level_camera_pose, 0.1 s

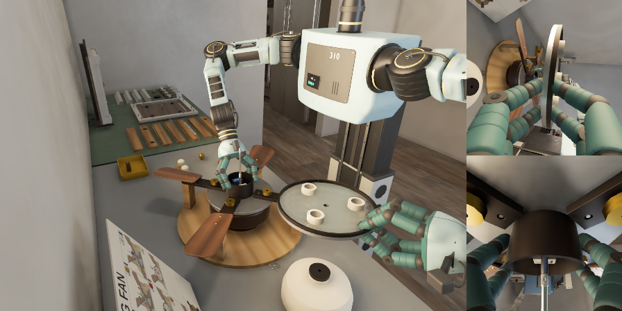R 15 496 790, 24 82 -53, 91 1 42, 74, tips 19 -45 131, 19 45 131, -19 45 131, -19 -44 131. L 226 334 391, -72 23 66, -17 -97 15, 0, tips 19 10 129, 19 -5 130, -19 -7 129, -19 9 130. Base. Camera 631, 0 46 89, 100 1 0
R504624447524582447591501542074t500500500i500500500m500500500r500500500 L556584348428523566483403515000t500500500i500500500m500500500r500500500 B500500500

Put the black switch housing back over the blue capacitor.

R504624447524582447591501542060t500503500i500495500m500494500r500506500 L556583348428522566484402515000t500474485i500535473m500532477r500460464
